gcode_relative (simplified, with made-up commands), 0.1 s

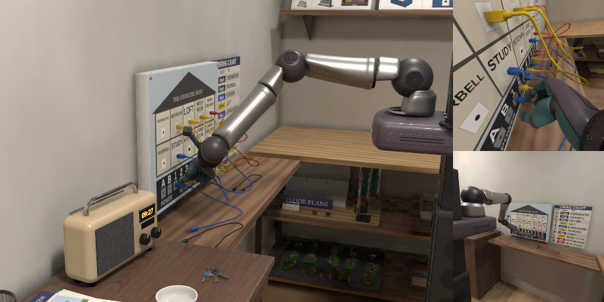R 726 121 132, 67 -3 -74, -6 -100 -1, 14, tips 15 26 124, 15 68 126, 6 43 74, -10 40 66, -21 39 59. Base. Camera 82 1604 624, 31 -92 -24, -95 -32 1

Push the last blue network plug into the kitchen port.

G91 G1 X-7.2 Y8.4 Z-5.8 A0.2 B-0.1 C3.7 S14.4
M100 (index) 0.0 0.6 -1.1
